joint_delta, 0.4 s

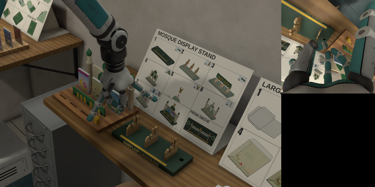R joints -3 22 119 0 31 -66, 544 24 120, 13 0 -99, 35 94 5, 16, tips 0 -16 146, 111 -36 131, 9 13 146, -9 13 146, -111 -36 131. Torso joints 702. Base. Camera -108 -725 811, 59 59 -54, 73 -69 4

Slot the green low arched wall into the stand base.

R413528470479518929501t500499500i503499498m500501500r500500500l497499497 B500500500
